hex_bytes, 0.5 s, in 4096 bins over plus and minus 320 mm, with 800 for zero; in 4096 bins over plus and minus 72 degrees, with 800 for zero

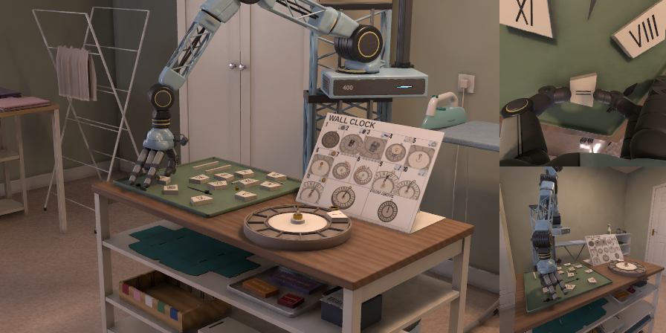R -300 685 2387, -2 100 -3, -49 -3 -87, 36, tips 0 -31 158, 30 122 159, 0 28 160, -30 122 159. Base. Camera 708, 0 26 97, 100 0 0

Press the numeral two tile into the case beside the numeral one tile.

7FF8017F5800800800CA58008008008007F18078008008008007EA80B800800800
